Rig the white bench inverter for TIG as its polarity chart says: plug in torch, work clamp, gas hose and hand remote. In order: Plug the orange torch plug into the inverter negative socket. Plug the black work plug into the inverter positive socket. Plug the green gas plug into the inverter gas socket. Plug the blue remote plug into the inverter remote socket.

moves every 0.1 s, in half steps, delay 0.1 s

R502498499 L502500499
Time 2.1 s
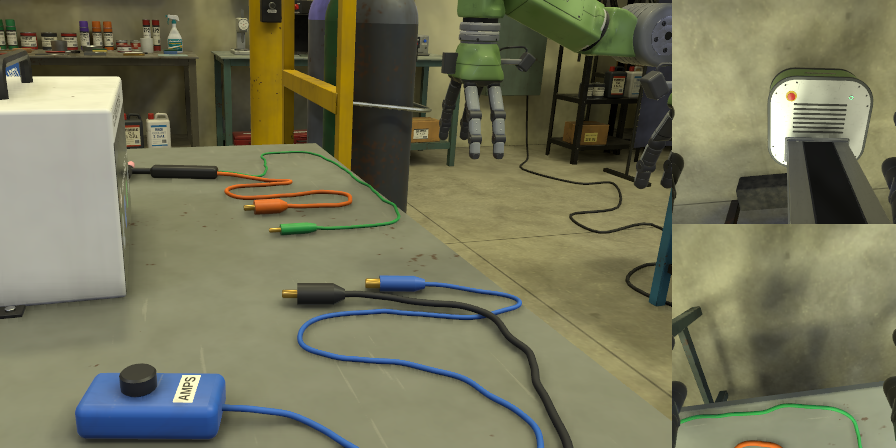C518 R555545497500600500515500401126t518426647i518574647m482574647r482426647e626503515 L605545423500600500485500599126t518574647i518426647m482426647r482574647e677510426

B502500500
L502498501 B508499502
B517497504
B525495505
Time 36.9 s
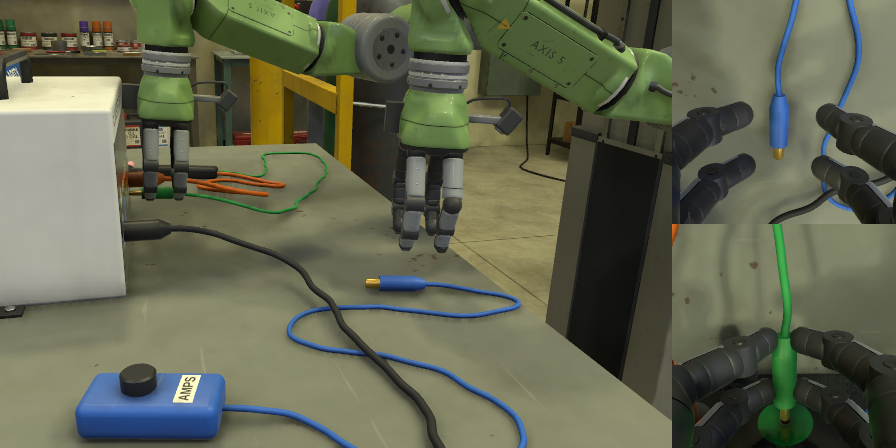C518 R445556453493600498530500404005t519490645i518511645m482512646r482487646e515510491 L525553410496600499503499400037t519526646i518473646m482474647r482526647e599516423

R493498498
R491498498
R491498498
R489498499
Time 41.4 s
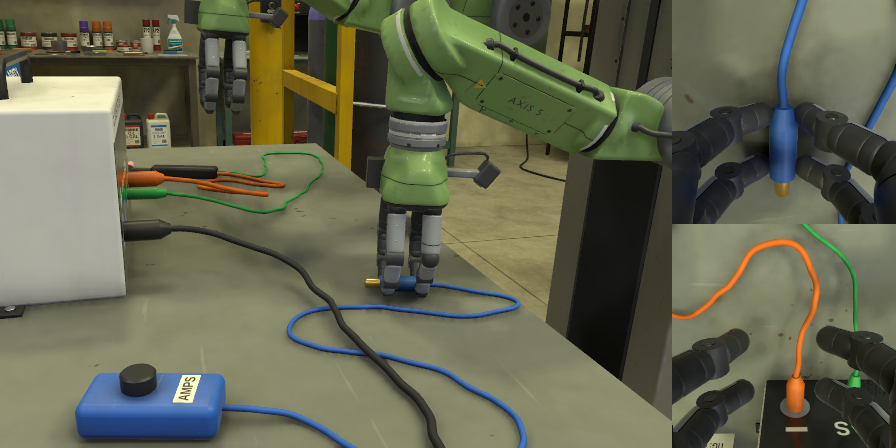C518 R460531481494600498530500405039t518472646i518527646m482528647r482472646e531500506 L521568411497600500503500400011t519513647i518486647m482485647r482514647e597525423

R536528511 L501456504m500540475
R518512506 L493426504t500481490i500530483m500533482r500469483
R507506502 L482414509500496500500i500529485m500532483r500471485
L458426519500494500500t500479489i500532482m500535480r500467482
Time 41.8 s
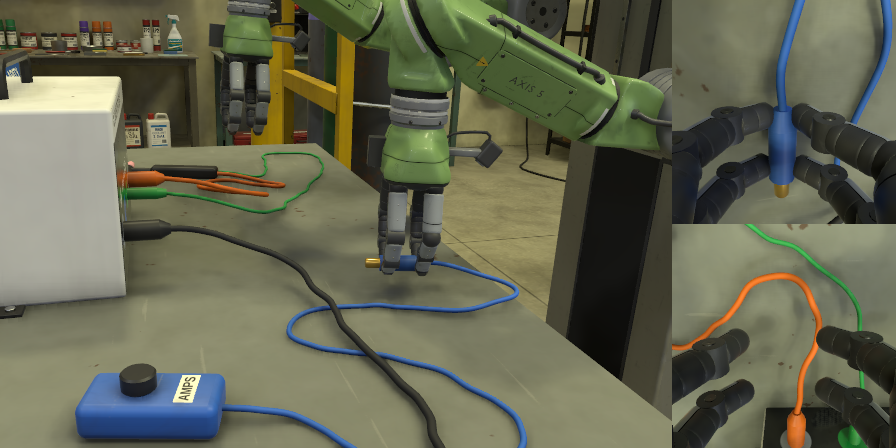C518 R467538483493600498530500405039t518472646i518527646m482528647r482472646e538506508 L521560412497600500503500400007t519511646i518487646m482485647r482513646e595521422

L435450529500492500500t499480490i500531483m500534481r500468483
L417476538501490502500t499483491i500527485m500530484r500472485e420480496
L408492545501490502500t499482490i500529484m500532483r500470484e416486501
L405500548501490502500t500479489i500532482m500535480r500467481e413488506
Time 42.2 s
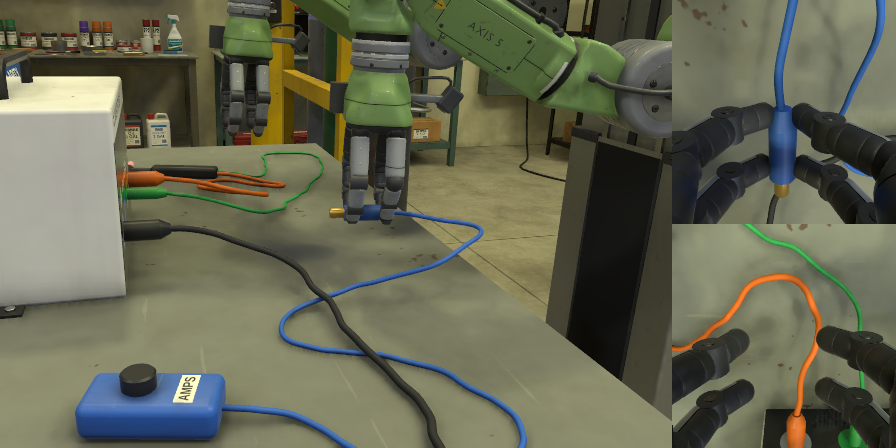C518 R467538483493600498530500405039t518472646i518527646m482528647r482472646e538506508 L508549417497600499509500400008t519511646i518487646m482486647r482513646e582514421

L404502546499488504500t500476487i500535479m500538477r500464478e411494509
L402500546500488506500t500475486i500536477m500540475r500462476e412494513
L402500546501490504500
L402500546501490504500
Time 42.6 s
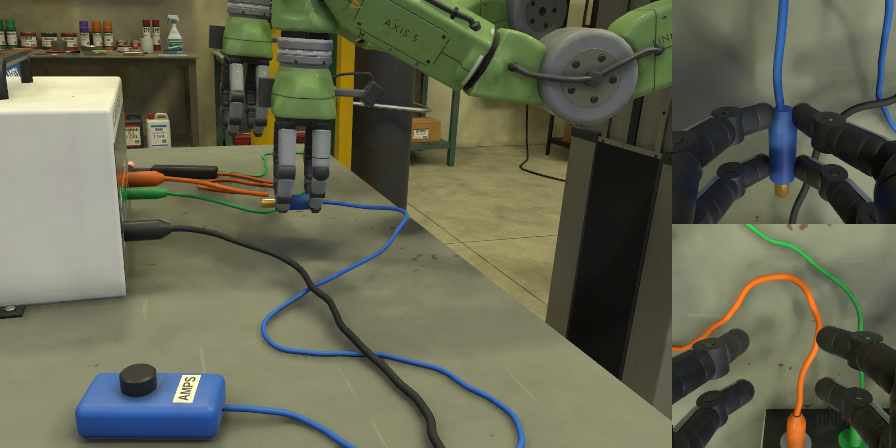C518 R467538483493600498530500405039t518472646i518527646m482528647r482472646e538506508 L489549426496600498517499401007t519511646i518487646m482486647r482513646e564512423

L402504544501490504500
L403510532500490506500
L408514518500492506500
L420518504502494506500
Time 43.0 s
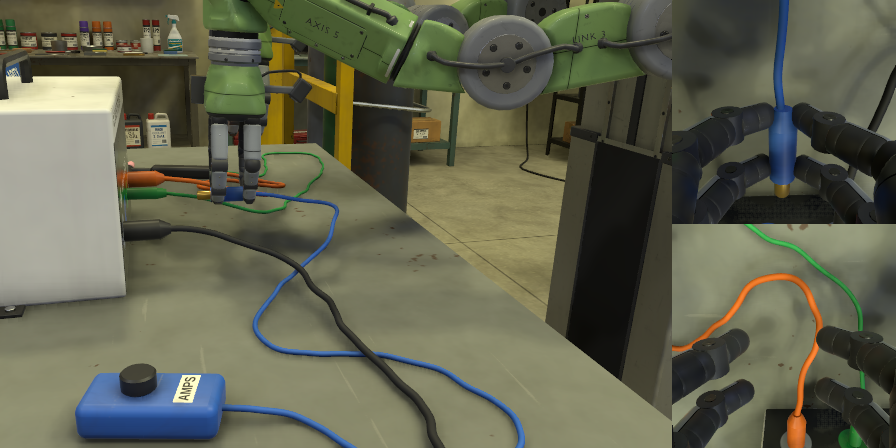C518 R467538483493600498530500405039t518472646i518527646m482528647r482472646e538506508 L468550435496600498524499403007t519511646i518487646m482486647r482513646e544509427

L436520494501496504500
L456518489501498504500
L472512489
L488506493
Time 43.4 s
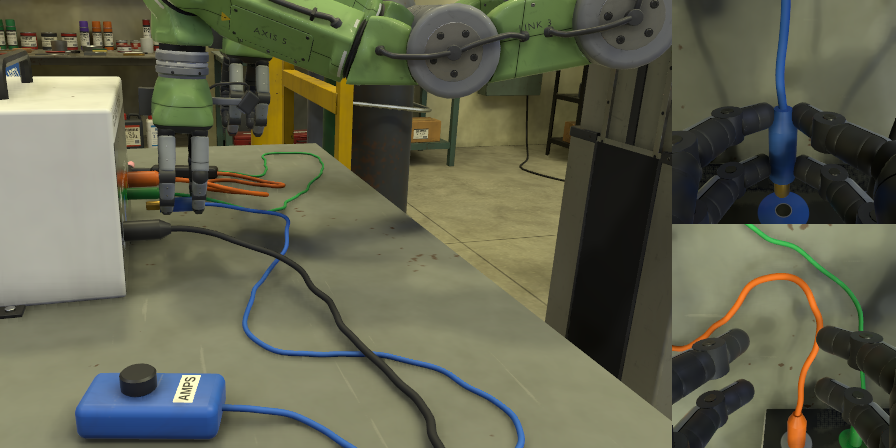C518 R467538483493600498530500405039t518472646i518527646m482528647r482472646e538506508 L455554436495600497527499404007t519511646i518487646m482486647r482513646e533507428

L497502497t499478488i500533480m500537478r500465480
Lt499483492i500527486m500530485r500472486
hold
R502498499 Lm500530484
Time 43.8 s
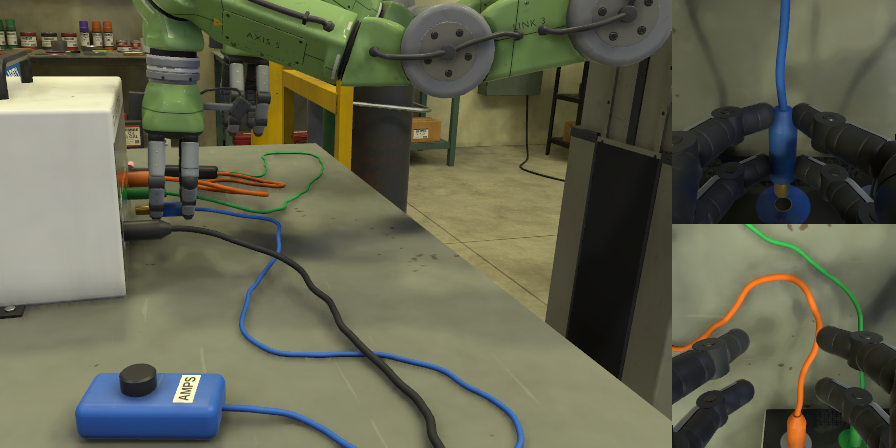C518 R467538483493600498530500405039t518472646i518527646m482528647r482472646e538506508 L452555435494600498527500404007t519511646i518487646m482486647r482513646e532507428

Lr500472485
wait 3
L501498498
L497498497
L495498495
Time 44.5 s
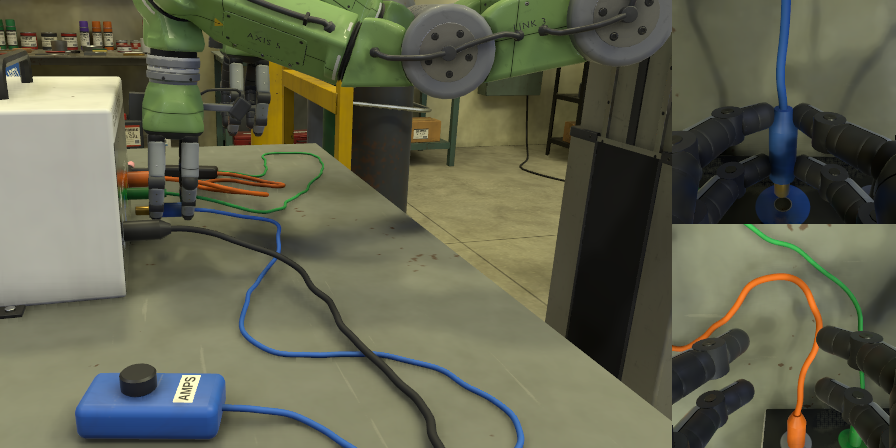C518 R467538483494600498530500405039t518472646i518527646m482528647r482472646e538506508 L452555434494600498527500404008t519511646i518487646m482486647r482513646e532507428

L492498494
L492498494
L493498496
L493498498
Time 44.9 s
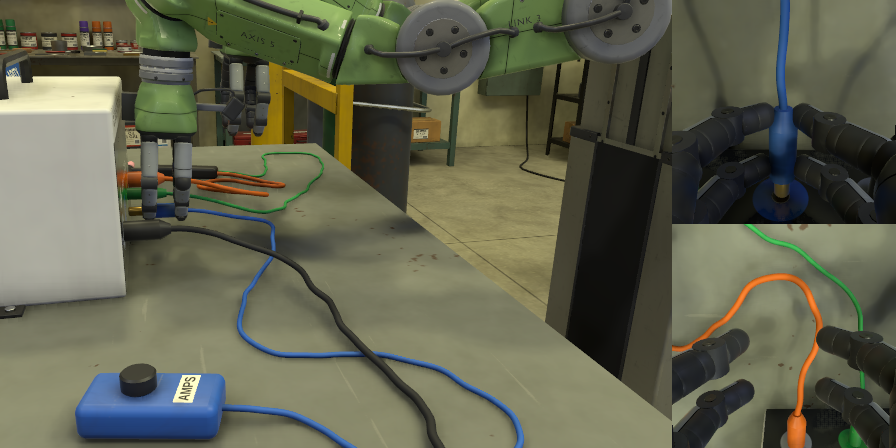C518 R467538483494600498530500405039t518472646i518527646m482528647r482472646e538506508 L450555433494600498527500404008t519511646i518487646m482486647r482513646e530506427

L493498498
L493498498
L493498496
L490498494t500481490i500529484m500532483r500470484
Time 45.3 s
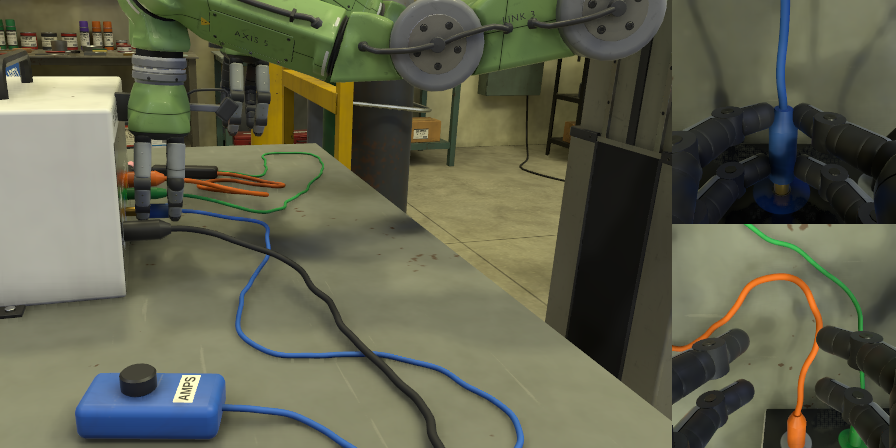C518 R467538483493600498530500405039t518472646i518527646m482528647r482472646e538506508 L448555433494600498527500404008t519511646i518487646m482486647r482513646e528505427

L488498495t500479488i500532481m500535479r500467481
L488498495t500476486i500535478m500538476r500464478
L488498495t499475486i500537477m500540475r500462477
L488498493501498502500i500537476r500462476
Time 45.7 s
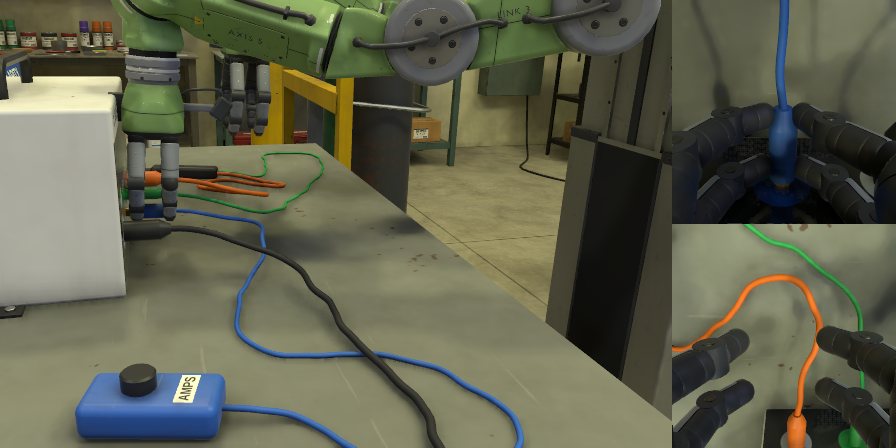C518 R467538483493600498530500405039t518472646i518527646m482528647r482472646e538506508 L447555433494600498527500404007t519511646i518487646m482486646r482513646e526504427

L485498491
L483498492
hold
hold
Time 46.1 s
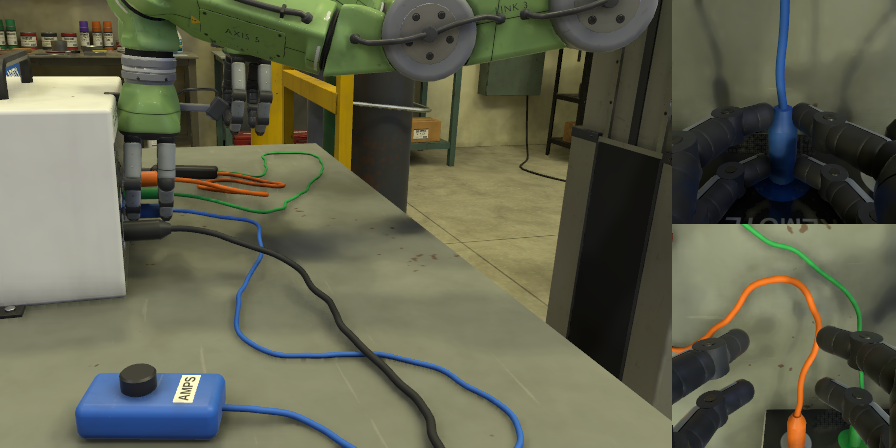C518 R468538483493600498530500405039t518472646i518527646m482528647r482472646e538506508 L445555432494600499528500404007t519511646i518487646m482486646r482513646e525503427

Lt499475485i500536477m500539475
hold
L495498495t500487494i500520491m500522490r500479490
L499498496t500500501i500501500m500501500r500499500
L501498498t500501500i500499500m500499500r500501500
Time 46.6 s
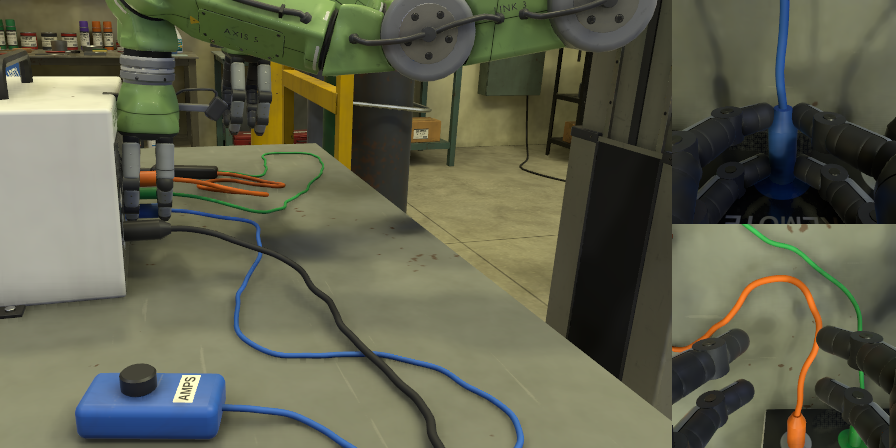C518 R468538483493600498530500405039t518472646i518527646m482528647r482472646e538506508 L445555432494600499528500404007t519511646i518487646m482486646r482513646e525503427

L503498497t500502500i500499500m500499500r500501500
L508488500t500502499i500499499m500499499r500501499
L515470502t500502500i500498500m500499500r500502500
L536452509t500509500i500492500m500493499r500508500
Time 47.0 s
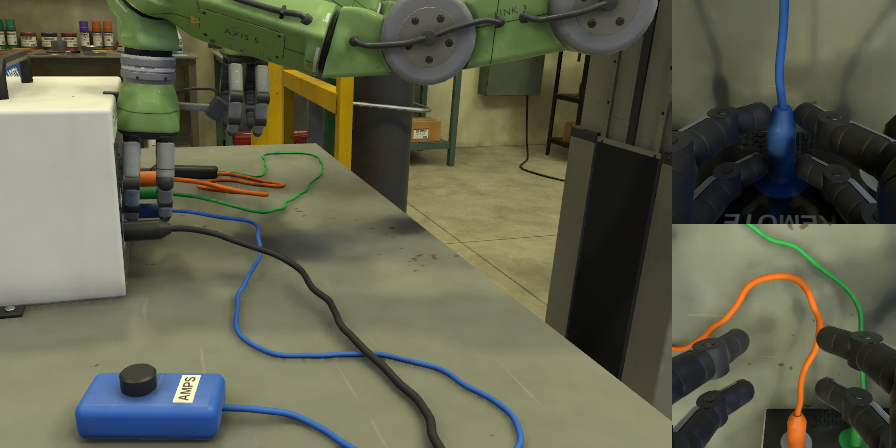C518 R467538483494600498530500405039t518472646i518527646m482528647r482472646e538506508 L445555432494600498528500404013t519513646i518484646m482483647r482515647e526504427

L562444517t499513501i500487501m500489500r500513501
L585448525t499512500i500490500r500511500
L598460528i500494500
L596470529
